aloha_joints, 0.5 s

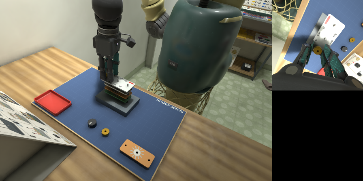R joints 156 14 34 114 -29 -56 108, 608 -42 939, -1 0 -100, 89 45 0, 33. Torso joints 409. Camera 927 346 1291, -59 -47 -65, -68 73 10
[2.729, 0.236, 0.585, 1.988, -0.498, -0.982, 1.889, 0.30, 0.409]

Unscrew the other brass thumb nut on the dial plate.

[2.858, -0.010, 0.368, 1.992, -0.115, -0.886, 2.680, 0.30, 0.409]
